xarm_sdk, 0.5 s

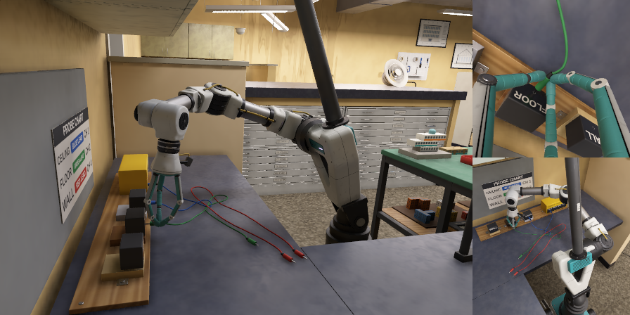R 681 169 796, 13 6 -99, -21 98 4, 4, tips 0 -16 198, 3 2 199, -5 2 199. Base. Camera 624 1034 1223, -17 -95 -26, -99 16 3
arm.set_servo_cartesian([680.7, 169.1, 796.2, 178.0, 8.0, -168.4])
arm.set_gripper_position(19)
arm.move_thumb(0.0, -16.3, 197.8)
arm.move_index(3.1, 1.9, 198.5)
arm.move_middle(-4.6, 2.0, 199.3)
base.move(0.0, 0.0, 0.0)

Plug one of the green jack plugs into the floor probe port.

arm.set_servo_cartesian([684.2, 169.4, 796.0, 178.0, 8.0, -168.4])
arm.set_gripper_position(94)
arm.move_thumb(0.0, 1.2, 192.3)
arm.move_index(-21.1, -12.5, 185.6)
arm.move_middle(22.2, -12.9, 185.2)
